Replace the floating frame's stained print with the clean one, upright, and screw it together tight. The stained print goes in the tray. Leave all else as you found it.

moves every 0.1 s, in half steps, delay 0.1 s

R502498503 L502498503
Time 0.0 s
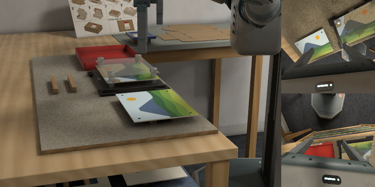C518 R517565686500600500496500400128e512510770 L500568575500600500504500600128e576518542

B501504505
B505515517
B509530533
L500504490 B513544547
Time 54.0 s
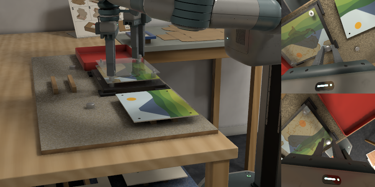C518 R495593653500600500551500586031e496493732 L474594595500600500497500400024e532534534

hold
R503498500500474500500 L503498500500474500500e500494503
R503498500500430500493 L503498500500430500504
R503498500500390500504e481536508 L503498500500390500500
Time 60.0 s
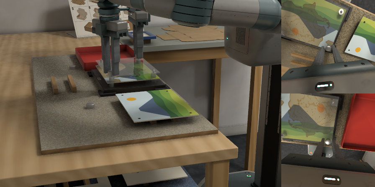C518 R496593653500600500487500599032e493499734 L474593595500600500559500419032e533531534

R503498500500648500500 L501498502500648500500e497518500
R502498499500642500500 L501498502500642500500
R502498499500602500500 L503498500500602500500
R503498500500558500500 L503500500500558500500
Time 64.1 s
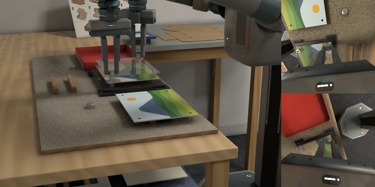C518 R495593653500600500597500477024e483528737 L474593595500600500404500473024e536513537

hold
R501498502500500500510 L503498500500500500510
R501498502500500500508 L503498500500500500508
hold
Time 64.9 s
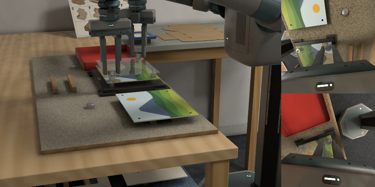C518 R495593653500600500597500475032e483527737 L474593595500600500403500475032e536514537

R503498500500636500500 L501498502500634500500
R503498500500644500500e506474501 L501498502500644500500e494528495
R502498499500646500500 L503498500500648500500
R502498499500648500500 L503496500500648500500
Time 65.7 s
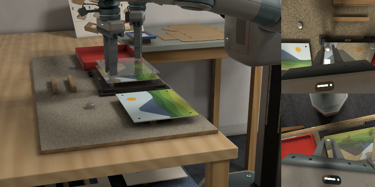C518 R495593653500600500481500402032e486519737 L474593595500600500469500595032e535521535

R501498502500648500500 L501498502500648500500
R502498499500648500500 L503498500500648500500
R503498500500648500500e509470496 L503500500500648500500e493520500
R503498500500648500500 L502498499500648500500
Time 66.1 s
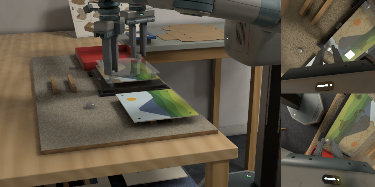C518 R495593653500600500415500448032e487514737 L474593595500600500550500587032e534525534

R503498500500648500500 L503498500500648500500
R501498502500648500500e513466494 L503498500500648500500e494518502
R500498500500648500500 L501498502500648500500
R501498502501648502500 L501498502500648500500
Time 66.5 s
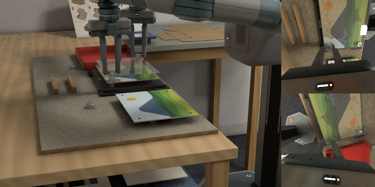C518 R496593653500600500404501528032e489509736 L474593595501600500598499521032e533528534

R503498500501648502500e516462488 L501498502500648500500e496518501
R503498500501648502500 L503498500501648502500
R503498500500648500500e520458486 L502498499501648502500
R503498500500650500500 L503498500500648500500
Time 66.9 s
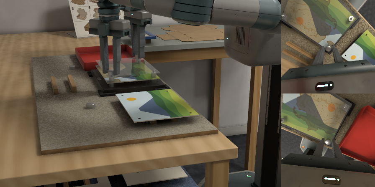C518 R495593653500600500457500590032e492502734 L474593595501600500581499442032e533531534

R501498502500650500500 L501498502500648500500e495510503
R501498502500624500500 L501500502500624500500
R501498502500578500500 L503498500500580500500
L503498500
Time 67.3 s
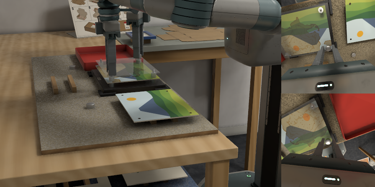C518 R495593653500600500536500593032e495495733 L474593595500600500514500401032e533533534

R503498500500512500500
R502498499500504500485 L500498500500502500485
hold
hold
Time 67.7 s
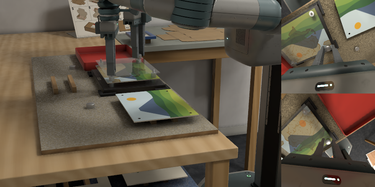C518 R495593653500600500551500586024e495494732 L474593595501600500497500400024e532533534

hold
R501498502500474500500 L501498502501476502500
R501498502500430500504 L501498502501430502500
R501498502500388500500e481536508 L501498502498390501500
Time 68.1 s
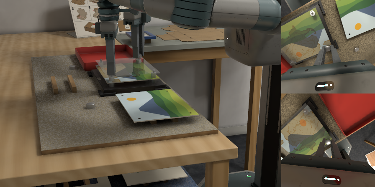C518 R495593653500600500545500589024e495494732 L474593595501600500504500400024e532533534

R501498502500364500500 L503498500500364500500e500488503
R501498502500356500500 L503498500500356500500
R503498500500354500500 L503498500498352501500
R503498500498352501500e480544509 L503498500498352501500e502486506
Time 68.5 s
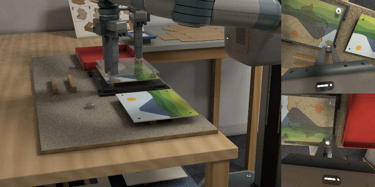C518 R495593653500600500473500596024e492500734 L474593595500600500570500429024e533531534

R501498502498352501500 L503498500498352501500
R501498502500352500500 L501498502500352500500
R501498502500352500500e485542506 L501498502500352500500e499484506
R501498502500352500500 L501498502500352500500
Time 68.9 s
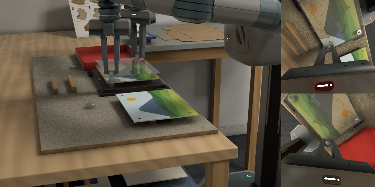C518 R495593653500600500411500545024e490506736 L474593595500600500600500504024e533529534

R501498502499352498500e488536504 L501498502500352500500
R501498502499352498500 L501498502500352500500
R503498500500352500500 L503498500500352500500e500478507
R501498502500352500500 L503498500500352500500
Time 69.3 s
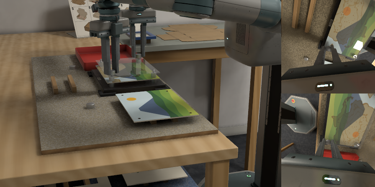C518 R495593653500600500407500464024e488512737 L474593595500600500564500577024e534526534

R501498502500350500500e488536501 L503498500500352500500
R501498502500352500500 L503498500500350500500
R501498502500352500500e490532497 L501498502498350501500
R501498502500352500500 L501498502500352500500
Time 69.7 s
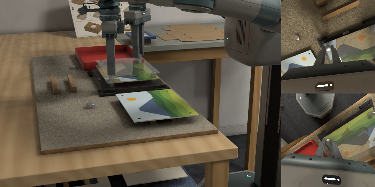C518 R495593653500600500465500406024e486518737 L474593595500600500486500599024e534522535

R501498502500352500500e492528499 L501498502500352500500e500478510
R501498502500352500500 L503498500500352500500
R501498502500352500500 L503498500500352500500
R501498502500352500500e493528497 L503498500500352500500e501474512
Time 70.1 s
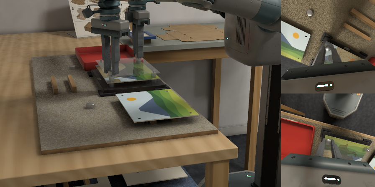C518 R495593653500600500546500411024e485523737 L474593595500600500417500556024e535519536

R501498502500350500500 L503498500500352500500
R501498502500376500500 L503498500500376500500
R501498502500420500500 L503498500500420500500
hold
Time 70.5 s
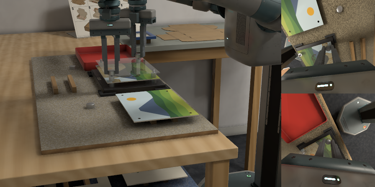C518 R495593653500600500595500468024e484527737 L474593595500600500402500482024e536514537

hold
hold
hold
R501498502500500500510 L503498500499500498510
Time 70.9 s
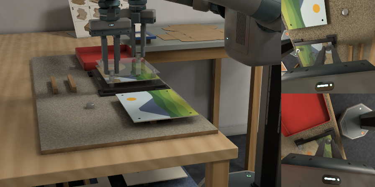C518 R495593653500600500598500478024e483528737 L474593595500600500404500473024e536514537

R501498502500502500508 L503498500499500498508
hold
L500498500
R503498500500508500500 L500498500501508502500
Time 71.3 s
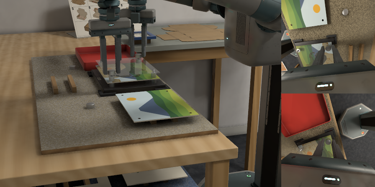C518 R495593653500600500597500478032e483528737 L474593595501600500404501473032e536514537

R503498500500546500500e503488500 L500498500501546502500
R503498500500590500500 L503498500500592500500e495518496
R502498499500626500500 L503498500500626500500
R503498500500642500500 L503496500500642500500
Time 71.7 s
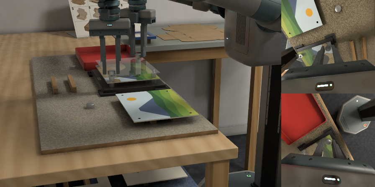C518 R495593653500600500587500450032e484526737 L474593595500600500400500502032e536515537

R503498500500646500500e506476498 L503498500500646500500e492528496
R503498500500648500500 L501498502500648500500
R503498500500648500500 L503498500500648500500
R503498500500648500500e508474497 L503500500500648500500e493526497
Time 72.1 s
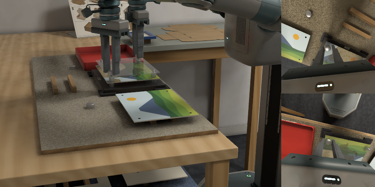C518 R495593653500600500523500403032e485522737 L474593595500600500433500575032e535519536

R503498500500648500500 L502498499500648500500
R502498499500648500500 L503500500500648500500
R502498499500648500500e509470496 L501498502500648500500e493522500
R500498500500648500500 L503498500500648500500
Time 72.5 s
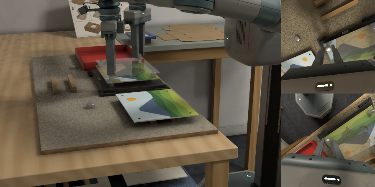C518 R495593653500600500443500418032e486518737 L474593595500600500511500599032e534523535

R501498502500648500500 L501498502500648500500
R503498500500648500500e509468496 L503498500500648500500e494522502
R503498500500648500500 L500498500500648500500
R503498500500648500500 L502498499500648500500
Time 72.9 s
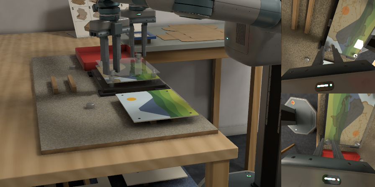C518 R495593653500600500401500487032e488512737 L474593595500600500581500559032e534526534

R503498500500648500500e513466494 L503498500500648500500e496518501
R503498500500648500500 L503498500500648500500
R503498500501648502500 L501498502501648502500
R501498502501648502500e516462488 L501498502501648502500e496516501
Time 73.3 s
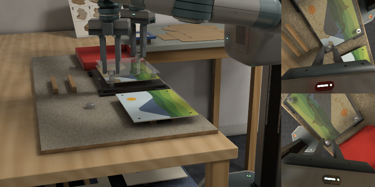C518 R495593653500600500424500565032e490506736 L474593595501600500598499479032e533529534

R501498502500648500500 L502498499500648500500
R501498502500648500500 L503498500500648500500
R503498500500648500500e518456485 L503498500500648500500e496514505
R502498499500648500500 L501500502500648500500
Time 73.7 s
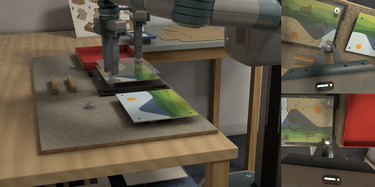C518 R495593653500600500497500600032e493500734 L474593595500600500550500414032e533532534

R502498499500648500500 L503498500500648500500
R503498500500640500500 L503498500500640500500e495512503
R501498502500602500500 L503498500501602502500
R501498502500558500500 L501498502501558502500
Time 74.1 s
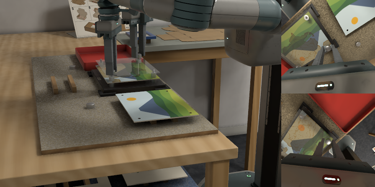C518 R495593653500600499571500571032e496492732 L474593594500600500472500404032e532534534

hold
R503498500502506499485 L501498502500506500485
hold
hold
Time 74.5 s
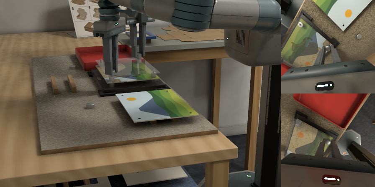C518 R495593653500600500581500558024e497490731 L474593595500600500457500410024e532534534

hold
R503498500500492500500 L501498502500492500500
R503498500500454500504 L501498502500454500504
R503498500500408500500e483530510 L501498502500408500500
R503498500500374500500 L501498502500374500500
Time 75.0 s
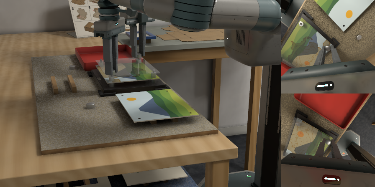C518 R495593653500600500577500563024e497491731 L474593595500600500463500407023e532534534

R503498500500358500500 L503498500500358500500e500488503
R503498500500354500500 L503498500500354500500
R503498500499352498500e478546513 L503498500498352501500
R503498500499352498500 L503498500498352501500e499484506
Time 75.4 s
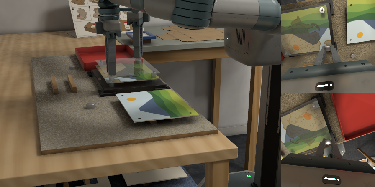C518 R495593653500600500515500599024e494497733 L474593595500600500535500406024e533532534

R501498502499352498500 L501498502500352500500
R501498502497352500500 L501498502500352500500
R501498502497352500500e481546511 L501498502500352500500e499486506
R501498502499352498500 L503498500500352500500
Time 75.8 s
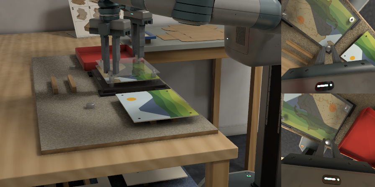C518 R495593653500600500436500577024e491504735 L474593595500600500593500463024e533530534

R503498500500352500500 L503498500500352500500
R503498500500352500500e485538503 L503498500500352500500e499484506
R503498500500352500500 L503498500500352500500
R501498502499352498500 L503498500500352500500
